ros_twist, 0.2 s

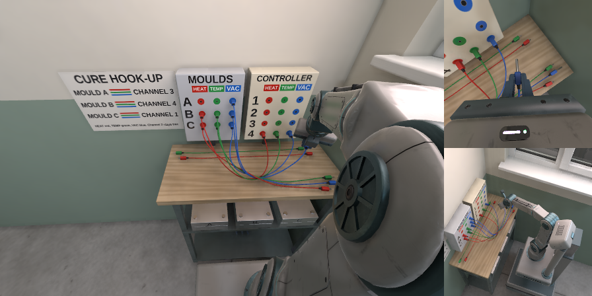R 444 -185 165, 42 -25 -87, -51 -86 0, 13. Base. Camera 7 146 539, 76 -4 -65, -6 -100 0

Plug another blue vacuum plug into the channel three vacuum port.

twist: {linear: {x: 0.102, y: -0.005, z: 0.079}, angular: {x: -0.01, y: -0.02, z: 1.06}}
gripper: {position: 0.000}
cmd_vel: {linear: {x: 0.000, y: 0.000}, angular: {z: 0.00}}
